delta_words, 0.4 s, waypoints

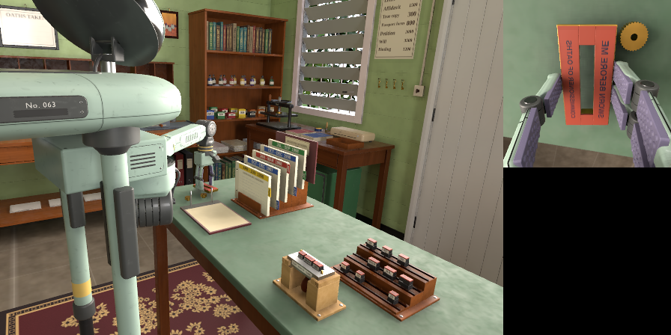R -184 494 1464, 0 100 0, -70 0 -72, 52. Base. Camera 534, 1 27 96, 100 -4 0

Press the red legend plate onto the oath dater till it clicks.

R right 29 up 103 near 59 cw 2 close 10 B500500500
